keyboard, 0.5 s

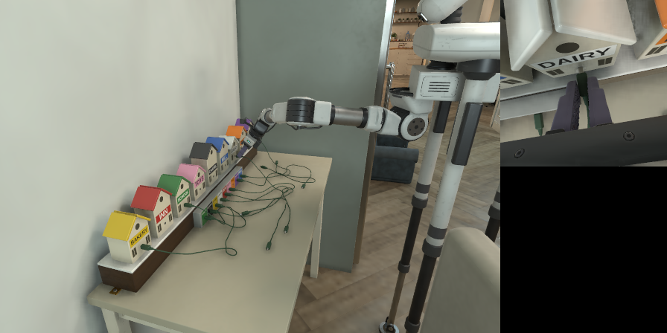R -59 527 1368, -55 81 19, 32 -1 95, 12. Base. Camera 642, -1 40 92, 100 3 0

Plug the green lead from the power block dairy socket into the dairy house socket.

> a13 w4 x12
